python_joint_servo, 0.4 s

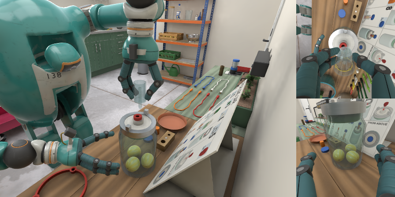R joints 23 50 -50 110 128 4 5, 446 -70 847, 63 75 -18, 77 -64 0, 126, tips 0 -75 145, 12 74 147, -12 74 147. L joints 100 28 -68 71 -87 97 74, 508 -3 1032, 0 0 -100, 98 18 0, 24, tips 0 21 144, 12 -20 146, -12 -20 146. Torso joints 483. Base. Camera 740 -313 1221, -49 74 -47, 83 56 2
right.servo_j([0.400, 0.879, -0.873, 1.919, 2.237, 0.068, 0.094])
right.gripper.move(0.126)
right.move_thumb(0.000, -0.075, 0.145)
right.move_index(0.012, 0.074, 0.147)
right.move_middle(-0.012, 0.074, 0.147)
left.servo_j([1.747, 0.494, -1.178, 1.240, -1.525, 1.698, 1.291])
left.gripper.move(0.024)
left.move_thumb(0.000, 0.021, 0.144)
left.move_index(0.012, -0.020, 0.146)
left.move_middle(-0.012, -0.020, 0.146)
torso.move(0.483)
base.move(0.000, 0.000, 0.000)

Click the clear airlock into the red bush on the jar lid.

right.servo_j([0.399, 0.879, -0.872, 1.919, 2.237, 0.066, 0.094])
right.move_thumb(0.000, -0.076, 0.145)
left.servo_j([1.761, 0.457, -1.180, 1.215, -1.525, 1.696, 1.310])
left.gripper.move(0.009)
left.move_thumb(0.000, -0.003, 0.134)
left.move_index(0.012, -0.001, 0.139)
left.move_middle(-0.012, -0.001, 0.138)
